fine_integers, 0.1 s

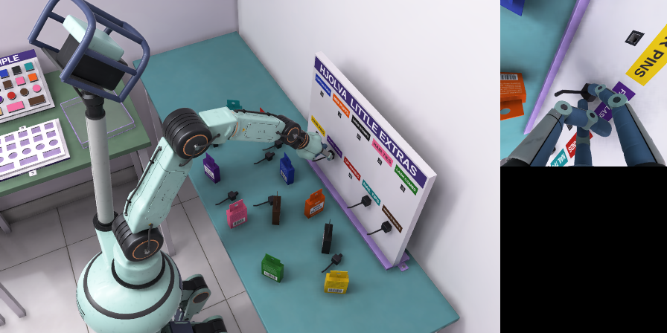R 625 57 991, 62 1 -78, 78 0 62, 26, tips 0 28 102, 16 7 152, -16 7 152. Base. Camera -35 -839 2231, 26 59 -76, 91 -42 -2
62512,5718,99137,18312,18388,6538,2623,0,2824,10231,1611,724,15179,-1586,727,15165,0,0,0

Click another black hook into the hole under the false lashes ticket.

62625,5722,98803,18347,18420,6488,1105,0,2816,10179,514,440,14834,-493,543,14768,19,0,2
